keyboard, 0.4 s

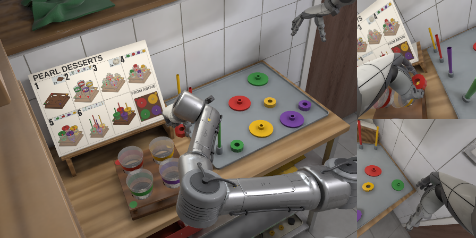R 456 865 1377, 0 100 0, -80 0 60, 104, tips 9 -10 133, 25 112 135, 6 113 135, -11 113 131. L -64 951 975, 11 99 9, 62 0 -78, 27, tips 14 -20 134, 16 -80 135, 7 -47 75, -10 -44 66. Base. Camera 1112, -5 68 73, 100 8 0

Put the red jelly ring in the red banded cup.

L> a83 r15 s38 q3 x15 thumb -1 -1 0 middle 0 -1 -1 ring 0 0 -1
